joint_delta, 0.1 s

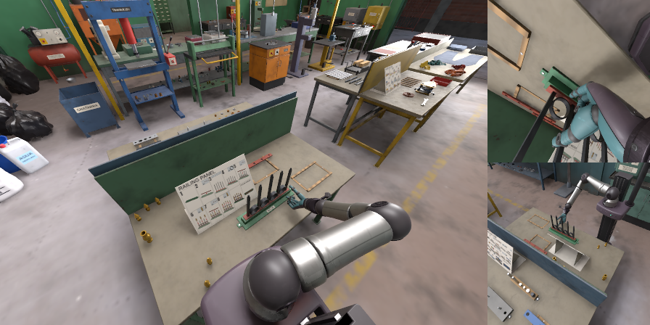R joints 99 87 35 82 37 27 45, 394 -433 106, 99 10 -3, -3 0 -100, 65, tips 15 -8 124, 15 99 126, 6 44 75, -10 40 66, -21 39 59. Torso joints 836. Base. Head -31 45. Camera 10 108 964, 61 -36 -71, -52 -86 0

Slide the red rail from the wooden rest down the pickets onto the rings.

R497458497529501493514484t500513499i500492499m500499500r500500500l500500500 E500500
